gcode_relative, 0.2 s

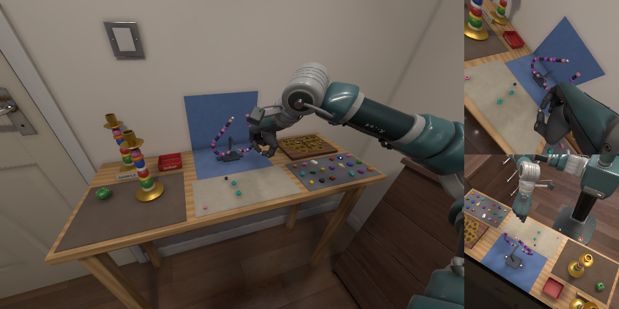R 499 -238 130, -1 -11 -99, 97 24 -4, 0, tips 18 35 106, 19 56 107, 6 44 68, -10 41 60, -21 40 54. Base. Head -18 33. Camera 137 -31 400, 79 -25 -55, -30 -95 0

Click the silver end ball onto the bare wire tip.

G91 G1 X11.3 Y0.0 Z44.5 A-2.0 B0.4 C0.0 S0.4
